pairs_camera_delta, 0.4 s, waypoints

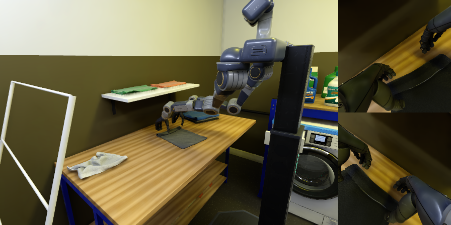R 71 85 1469, -9 98 18, -81 -18 55, 70, tips 15 4 124, 21 89 126, 4 90 125, -13 90 121, -28 92 108. L -36 131 1368, 14 92 36, 69 18 -71, 70, tips 15 -4 124, 21 -89 125, 4 -89 126, -13 -89 122, -28 -92 108. Base. Camera 1354, -3 -96 -28

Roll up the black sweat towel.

R: position x=+0 y=-1 z=+0 grip=-1 thumb thumb_x=+0 thumb_y=+0 thumb_z=-1 index index_x=+0 index_y=-1 index_z=-1 middle middle_x=+0 middle_y=-1 middle_z=+0 ring ring_x=+0 ring_y=+0 ring_z=+0 little little_x=+0 little_y=+0 little_z=+0 | L: position x=+0 y=-1 z=+0 grip=-1 thumb thumb_x=+0 thumb_y=-1 thumb_z=+0 index index_x=+0 index_y=+0 index_z=+0 middle middle_x=+0 middle_y=+1 middle_z=-1 ring ring_x=+0 ring_y=+0 ring_z=+0 little little_x=+0 little_y=+0 little_z=+0 | base forward=+0 left=+0 turn_left=+0.0
